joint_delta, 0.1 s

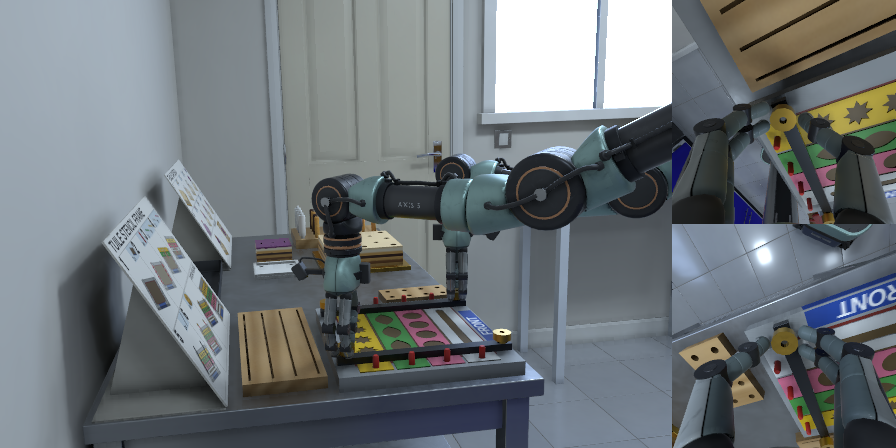R joints 40 -13 60 -10 -100 -105, 610 -127 60, 0 0 -100, -37 93 0, 31, tips 0 -25 145, 12 24 146, -12 24 147. L joints 54 -2 36 -2 -90 106, 667 219 60, 0 1 -100, 25 -97 -1, 31, tips 0 24 145, 12 -24 146, -12 -23 147. Torso joints 800. Base. Camera 170 1059 450, 51 -84 -20, -86 -51 -3

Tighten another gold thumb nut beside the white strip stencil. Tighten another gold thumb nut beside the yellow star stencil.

R501501498501501208501t500500500i500500500m500500500 L505501489502504793499t500500500i500500500m500500500 B500500500
